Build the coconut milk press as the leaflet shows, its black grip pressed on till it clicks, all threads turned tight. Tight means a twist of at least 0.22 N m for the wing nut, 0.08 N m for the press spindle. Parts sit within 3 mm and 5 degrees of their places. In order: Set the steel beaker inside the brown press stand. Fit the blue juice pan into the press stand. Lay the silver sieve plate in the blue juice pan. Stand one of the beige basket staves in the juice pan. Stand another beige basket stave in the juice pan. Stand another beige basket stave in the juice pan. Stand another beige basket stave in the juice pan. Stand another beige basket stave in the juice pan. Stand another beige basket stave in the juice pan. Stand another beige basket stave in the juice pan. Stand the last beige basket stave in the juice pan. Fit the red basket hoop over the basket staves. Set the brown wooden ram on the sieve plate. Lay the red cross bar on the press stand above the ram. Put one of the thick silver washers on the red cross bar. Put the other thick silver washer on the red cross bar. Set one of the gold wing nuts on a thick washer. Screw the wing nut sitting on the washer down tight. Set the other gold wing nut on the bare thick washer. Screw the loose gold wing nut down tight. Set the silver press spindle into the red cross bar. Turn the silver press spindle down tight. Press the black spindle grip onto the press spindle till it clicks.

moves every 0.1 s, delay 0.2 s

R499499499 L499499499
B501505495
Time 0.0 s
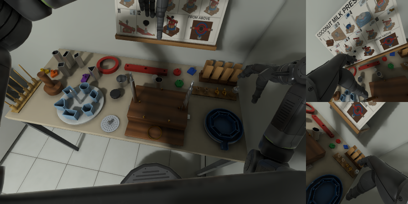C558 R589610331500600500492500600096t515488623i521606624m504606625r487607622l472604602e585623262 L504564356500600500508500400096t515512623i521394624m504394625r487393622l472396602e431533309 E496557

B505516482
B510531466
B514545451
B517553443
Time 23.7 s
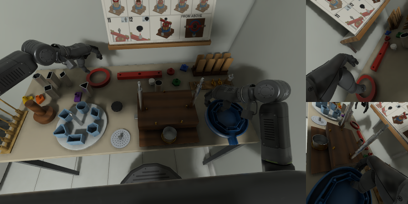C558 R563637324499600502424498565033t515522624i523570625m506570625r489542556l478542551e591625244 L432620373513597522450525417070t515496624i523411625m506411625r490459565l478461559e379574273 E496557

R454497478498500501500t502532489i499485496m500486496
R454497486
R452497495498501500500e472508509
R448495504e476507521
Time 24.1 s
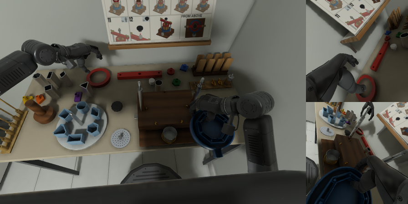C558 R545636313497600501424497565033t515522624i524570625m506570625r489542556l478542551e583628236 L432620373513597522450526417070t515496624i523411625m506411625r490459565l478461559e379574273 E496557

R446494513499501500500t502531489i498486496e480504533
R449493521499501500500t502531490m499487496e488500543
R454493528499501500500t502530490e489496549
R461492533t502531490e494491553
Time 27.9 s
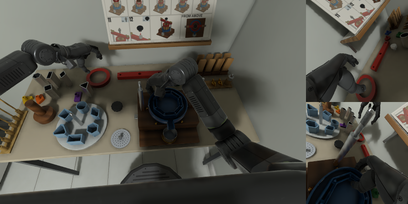C558 R504638341503600494425506565033t515522625i524570625m506571625r489542556l478542551e568622277 L432620373513597522450526417070t515496624i523411625m506411625r490459565l478461559e379574273 E496557

R501504499
R501504499
R501503499
R501503499
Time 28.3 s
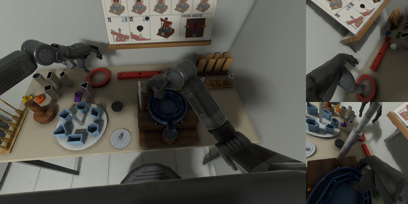C558 R504640341503600494425507566033t515522625i524570625m506571625r489542556l478542551e568622276 L432620373513597522450526417070t515496624i523411625m506411625r490459565l478461559e379574273 E496557

R501503500
R501503500t503530490
R501498499
hold
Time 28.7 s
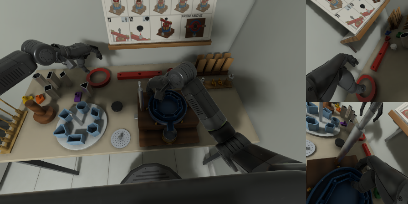C558 R504642341503600494425506565033t515522625i524570625m506570625r489542556l478542551e568623276 L432620373513597522450526417070t515496624i523411625m506411625r490459565l478461559e379574273 E496557

hold
hold
R501498499
Rt504531489
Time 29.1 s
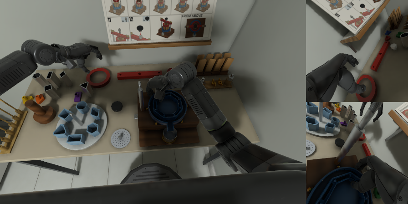C558 R504642341503600494425507565033t515522625i524570625m506570625r489542556l478542551e568623275 L432620373513597522450526417070t515496624i523411625m506411625r490459565l478461559e379574273 E496557

R501499499500500500500t503524493i499490498m500490497
Rt501508498i500497499m500497499
Rt500499500i500501500m500501500
Rt500499500i500501500m500501500
Rt500499500i500502500m500502500
Rt500499500i500502500m500502500
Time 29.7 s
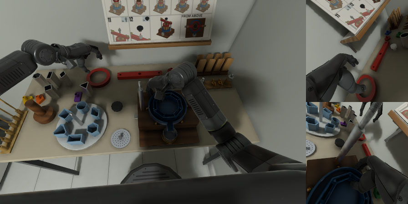C558 R504642341503600494425506566036t515520624i524571625m506571625r489542556l478542551e568623275 L432620373513597522450526417070t515496624i523411625m506411625r490459565l478461559e379574273 E496557

Rt500494499i500506500m500506500r500499501l500499501
Rt500491499i500509500m500509500r501497503l500499504
Rt500494500i500506500m500506500r500498506l500499503
Rt500498500l501499505
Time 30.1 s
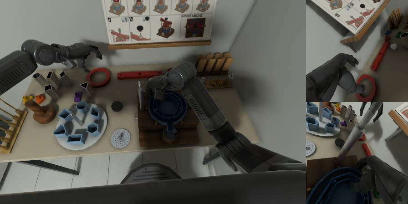C558 R504642341503600494425507565044t515516624i524576625m507576625r490542557l478541552e568623276 L432620373513597522450526417070t515496624i523411625m506411625r490459565l478461559e379574273 E496557

Rr500500503l501499504
Rt500501500r500500502l501499504
Rr500500502
Rr500500502
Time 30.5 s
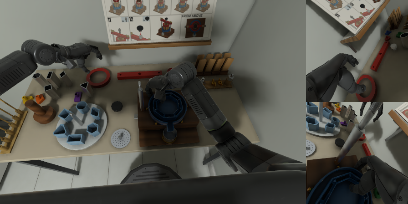C558 R504642341503600494425507565053t515512624i524580625m507580625r490540562l478539557e568623276 L432620373513597522450526417070t515496624i523411625m506411625r490459565l478461559e379574273 E496557

Rt500501500r500500502l500500501
Rr500500502
R501495499
R501488499
R502481495501500500500t500506500i499494500m500495500
R504479488t500511500i499489500m500489500
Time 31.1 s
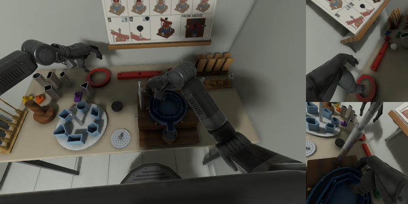C558 R504641341503600494425507565052t515513624i524580625m507580625r490540566l478539560e568623276 L432620373513597522450526417070t515496624i523411625m506411625r490459565l478461559e379574273 E496557

R507481477502500501500t500501500i500498500m500498500
R509483465t501511499i500496500m500495499r500500499l501500499
R506489456502501501500t500500501m500498500r500501500l501500500
R501495454502501501500t500503500i500495500m500496500
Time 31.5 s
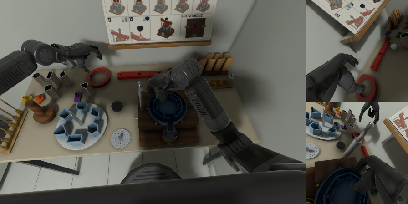C558 R506633335503600496425505566040t515519624i524574625m507574625r490540566l478539560e570622275 L432620373513597522450526417070t515496624i523411625m506411625r490459565l478461559e379574273 E496557

R491502455502500501500t500502500i500496500m500496500r500500501
R481508459501499501500t501515497i499494499m500494499r500500499l500500499
R470513463t500501500i500499500m500499500r500500501l499500500
R462517469500499501500t500507498i500496499m500497499r500500499l500500499e487506488
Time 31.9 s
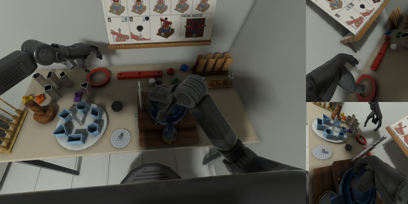C558 R504632318501600499425502566030t515524624i524569625m507569625r490540566l479539559e573626265 L432620373513597522450526417070t515496624i523411625m506411625r490459565l478461559e379574273 E496557

R457520475t499494501i501502501m500501501r500500501l500500501e490502501
R456522481e493497514
R456524485e487497515
R455525488501500500500e478500507
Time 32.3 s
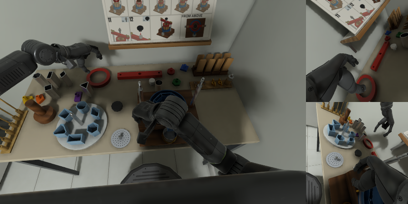C558 R489640307501600499424501565023t515529623i524567625m507567625r490540566l479539559e569629260 L432620373513597522450526417070t515496624i523411625m506411625r490459565l478461559e379574273 E496557

R458524489
R463520490501499501500
R472516492
R481511495
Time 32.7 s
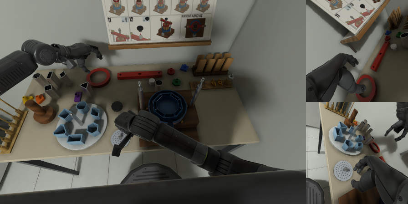C558 R472649302501600500424501565028t515525624i524568626m507568625r490540566l479539560e561629263 L432620373513597522450526417070t515496624i523411625m506411625r490459565l478461559e379574273 E496557

R490506498
hold
R500500499
hold
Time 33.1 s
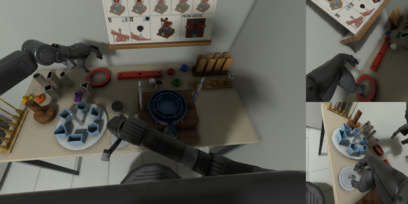C558 R464654300500600500424500565028t515525624i524568626m507568625r490540566l479539560e555629262 L433620373513597522450526417070t515496624i523411625m506411625r490459565l478461559e380574273 E496557

hold
R501506500
R501513501
R501517500
R501514500
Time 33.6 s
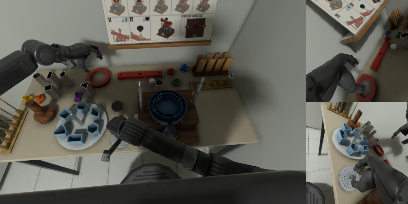C558 R464655300500600500424500565028t515525624i524568626m507568625r490540566l479539560e555629261 L433620373513597522450526417070t515496624i523411625m506411625r490459565l478461559e380574273 E496557

R501508499
hold
hold
R501499500t500503500i500496500m500497500
